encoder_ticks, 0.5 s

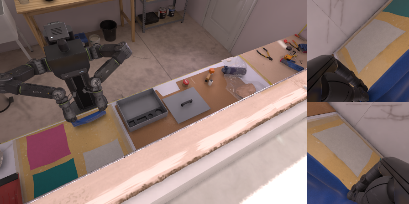R joints 125 35 -119 112 76 -59 79, 533 -91 154, 1 3 -100, 100 7 1, 0, tips 12 41 102, 18 38 104, 3 42 107, -11 38 103, -23 40 92. L joints 126 33 -119 112 76 -61 83, 530 82 154, 1 -3 -100, -100 3 -1, 0, tips 15 -37 105, 19 -47 107, 3 -36 104, -10 -38 102, -23 -39 92. Torso joints 647. Base. Camera 1249 38 1248, -47 31 -83, 45 89 7
3474,2444,696,3326,2915,1372,2946,0,12,41,102,18,38,104,3,42,107,-11,38,103,-23,40,92,3479,2422,695,3327,2917,1359,2989,0,15,-37,105,19,-47,107,3,-36,104,-10,-38,102,-23,-39,92,647,0,0,2048

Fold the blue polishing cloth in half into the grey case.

3412,2408,670,3242,2876,1426,2933,0,19,72,79,15,19,93,5,27,98,-11,39,102,-23,40,92,3418,2390,666,3244,2877,1413,2973,0,19,-80,77,15,-19,92,5,-26,98,-10,-38,102,-23,-39,92,647,0,0,2048
